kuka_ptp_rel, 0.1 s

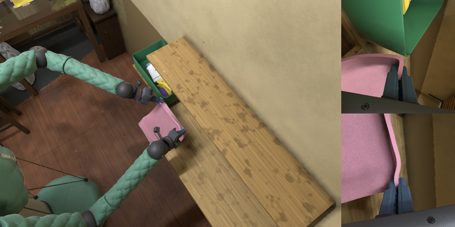R joints 16 5 -6 104 13 -59 -95, 889 -188 891, 84 20 -50, 49 12 87, 3. L joints 55 37 -75 99 27 -33 -49, 890 29 890, 69 -52 -50, 40 -30 87, 3. Torso joints 744. Base. Camera 595 -554 2079, 23 37 -90, 84 -55 -2

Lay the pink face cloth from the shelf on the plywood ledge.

R: PTP_REL {A1 -0.62, A2 -0.24, A3 0.33, A4 0.01, A5 0.13, A6 0.97, A7 -0.59}
R: GRIP(5.0)
L: PTP_REL {A1 -0.49, A2 0.02, A3 0.10, A4 0.03, A5 -0.55, A6 0.15, A7 0.17}
L: GRIP(2.9)
